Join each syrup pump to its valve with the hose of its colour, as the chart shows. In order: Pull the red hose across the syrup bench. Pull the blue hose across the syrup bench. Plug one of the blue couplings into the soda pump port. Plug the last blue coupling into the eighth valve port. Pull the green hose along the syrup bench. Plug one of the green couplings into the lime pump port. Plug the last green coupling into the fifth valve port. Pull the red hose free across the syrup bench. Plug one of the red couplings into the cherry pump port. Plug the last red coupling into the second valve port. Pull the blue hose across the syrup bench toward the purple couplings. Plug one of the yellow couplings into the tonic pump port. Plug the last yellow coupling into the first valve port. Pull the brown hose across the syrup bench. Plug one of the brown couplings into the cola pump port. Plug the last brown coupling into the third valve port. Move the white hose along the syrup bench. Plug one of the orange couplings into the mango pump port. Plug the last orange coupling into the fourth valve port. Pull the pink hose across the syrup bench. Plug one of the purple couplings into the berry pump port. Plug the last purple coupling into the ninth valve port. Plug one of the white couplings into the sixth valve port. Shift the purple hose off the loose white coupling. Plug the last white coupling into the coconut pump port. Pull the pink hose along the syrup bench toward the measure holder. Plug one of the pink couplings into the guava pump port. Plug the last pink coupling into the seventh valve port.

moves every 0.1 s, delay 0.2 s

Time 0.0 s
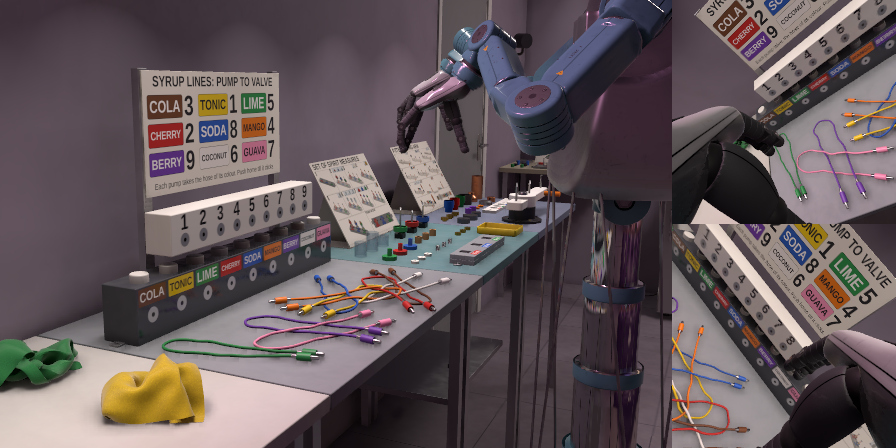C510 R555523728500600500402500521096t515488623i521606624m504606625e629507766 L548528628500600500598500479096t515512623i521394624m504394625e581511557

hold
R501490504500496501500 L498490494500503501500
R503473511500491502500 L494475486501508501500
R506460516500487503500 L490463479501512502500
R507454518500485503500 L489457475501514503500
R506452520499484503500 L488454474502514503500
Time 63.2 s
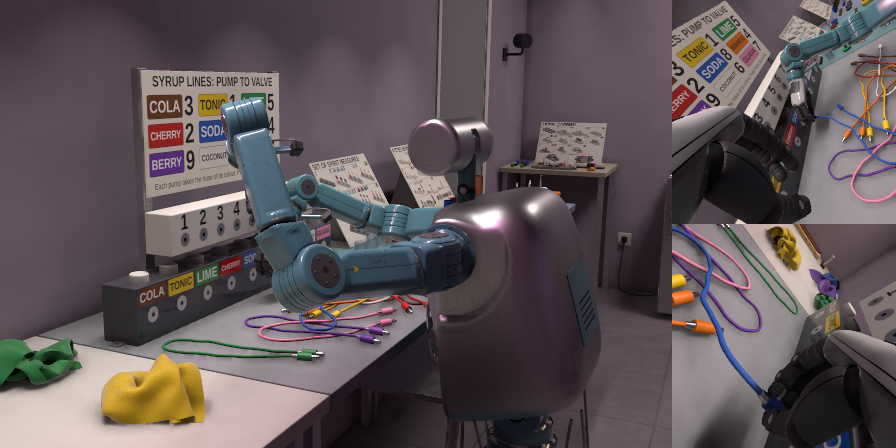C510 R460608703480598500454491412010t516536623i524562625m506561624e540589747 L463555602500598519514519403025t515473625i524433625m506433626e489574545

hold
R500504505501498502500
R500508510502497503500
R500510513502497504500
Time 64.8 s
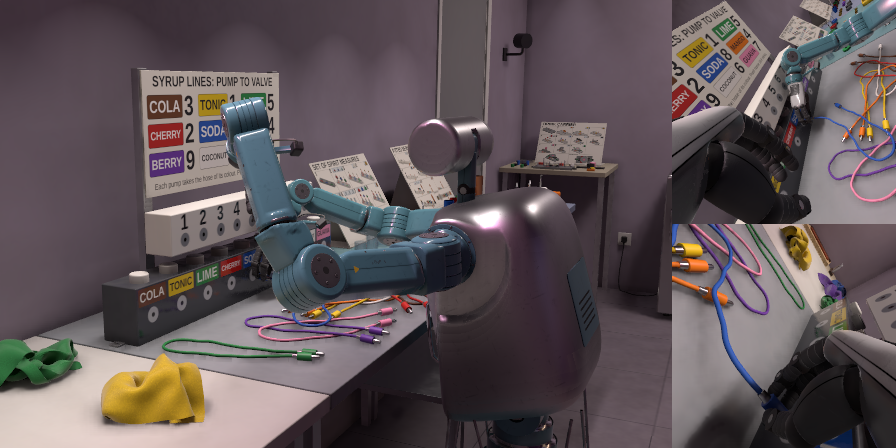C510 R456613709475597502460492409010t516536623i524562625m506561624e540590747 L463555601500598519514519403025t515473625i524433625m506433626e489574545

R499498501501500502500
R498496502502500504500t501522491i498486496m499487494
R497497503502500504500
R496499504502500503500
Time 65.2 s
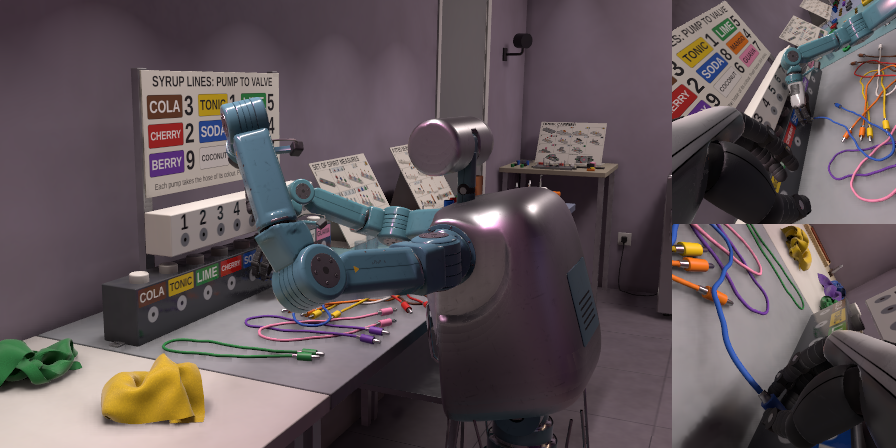C510 R456612709472596504461492408009t517537623i524562625m505560624e541590747 L463555601500598519514519403025t515473625i524433625m506433626e489574545

R495500505
R494501506
R495501505500501501500
R494501506
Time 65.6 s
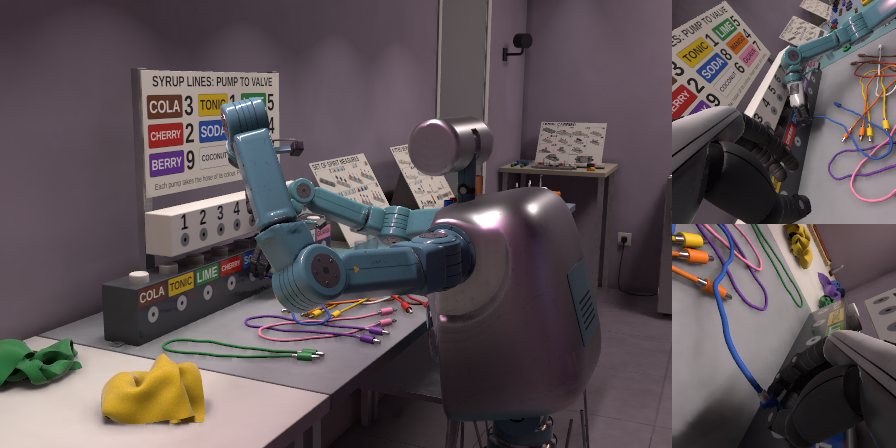C510 R455612710470595505461492408009t517537623i524562626m506560624e540590747 L463555601500598519514519403025t515473625i524433625m506433626e489574545

hold
Rt498521491i498486494
hold
hold
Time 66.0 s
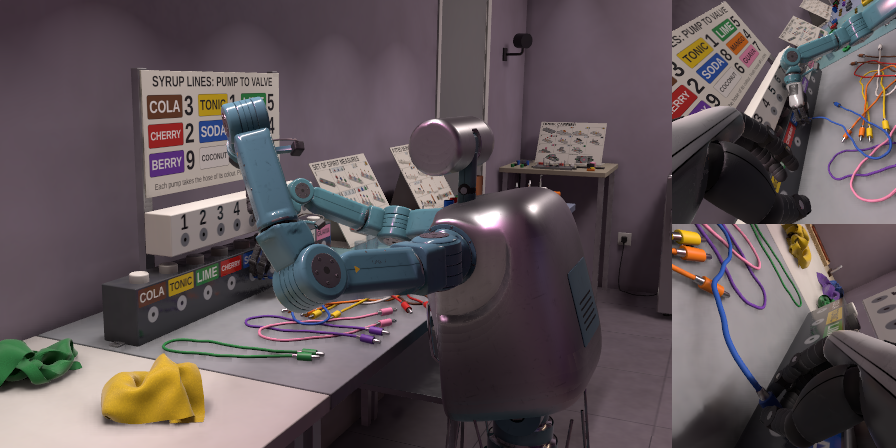C510 R454611710470595505461492408008t518537623i524562626m506560624e540590747 L463555601500598519514519403025t515473625i524433625m506433626e489574545

R496501506
R495501506
R494502507
R494502509
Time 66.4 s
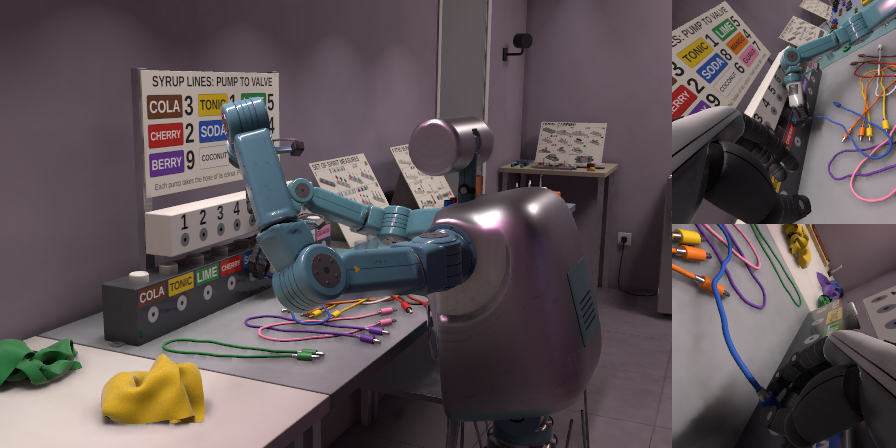C510 R454611710470595505461492408008t518537623i525562625m506560624e540590747 L463555601500598519514519403025t515473625i524433625m506433626e489574545

Rt496520491
Rt500522490i497486495m500489495
hold
R495502507
Rt499516493i497489496m499491496
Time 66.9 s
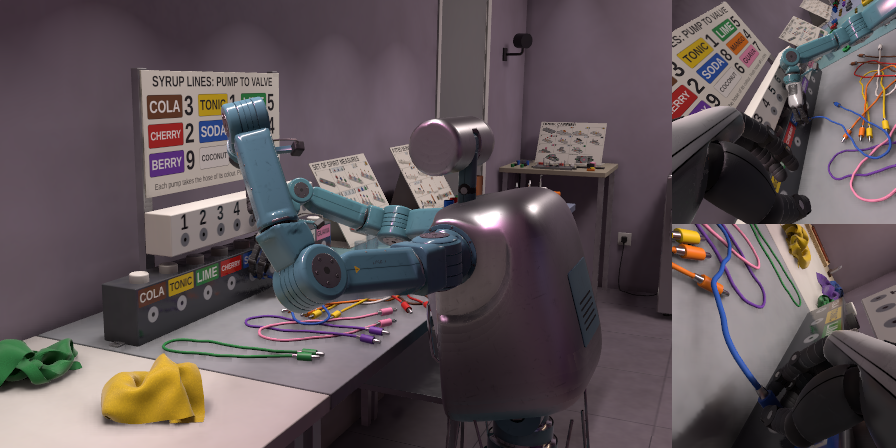C510 R454611711470595504461492408008t519538623i525563625m507561624e540590746 L463555601500598520514519403025t515473625i524433625m506433626e489574545

R497502505t499505498i499496499m499497499
R499501503t499499500i500501500m499500500e503498504
R501501501t499498500m500501500
R503501499500502500500t499498500i500501500m500501500
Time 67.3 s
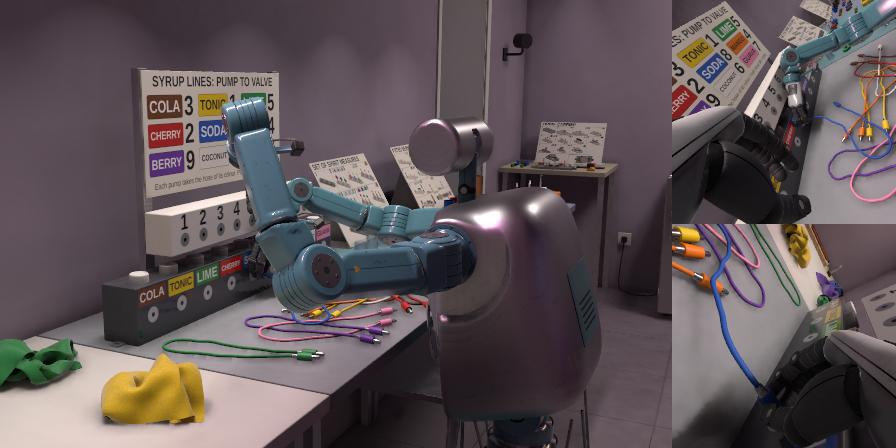C510 R454611711469595505461492408009t520538622i525564626m507561625e540589747 L463555601500598519514519403025t515473625i524433625m506433626e489574545

R503501497500503499500
R503501496499503498500
R503501495499503498500i500499499
R503502495499503499500
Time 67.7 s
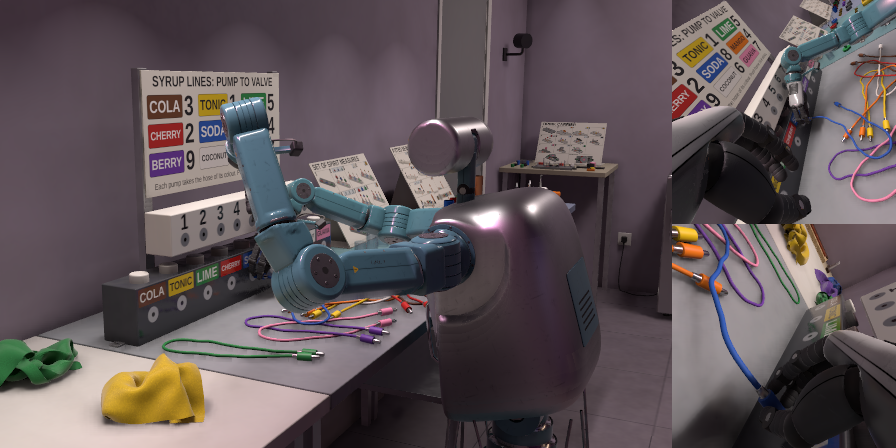C510 R454611710470595506458492410013t519536622i526566626m507563625e541590748 L463555602500598519514519403025t515473625i524433625m506433626e489574545

R502501497499502499500i500499500
hold
Rt497496501i498500500
Rt497500501i498499500m500498500
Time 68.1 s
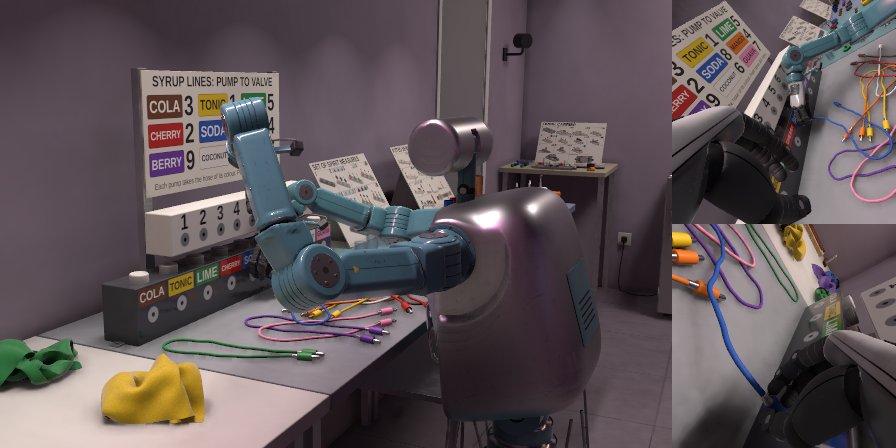C510 R456612709472596505455492411014t519535623i525565625m507563625e541590748 L463555602500598519514519403025t515473625i524433625m506433626e489574545

Rt498505499i498497499m500497499
Rt500515496i499492498m499493498
Rt502523491i498488496m499489495
Rt502523490m499488495
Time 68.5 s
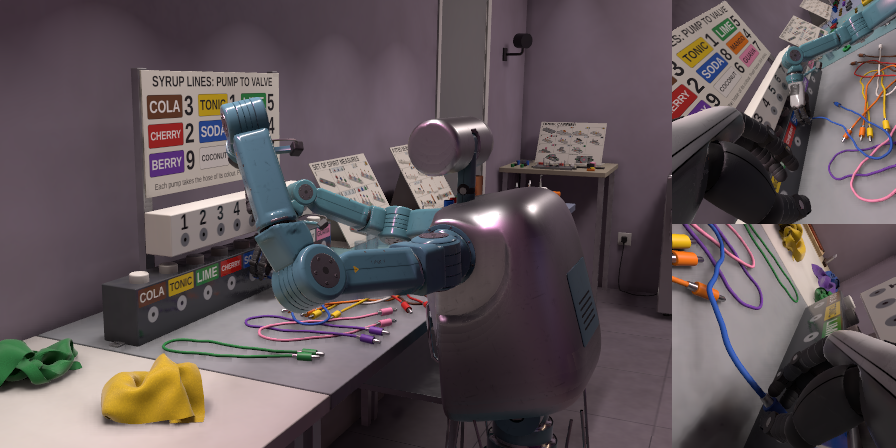C510 R456612709472596505455492411012t516535623i523563625m507561624e541590748 L463555601500598519514519403025t515473625i524433625m506433626e489574545

Rt502523490i498488496m500488495
hold
hold
R499501501
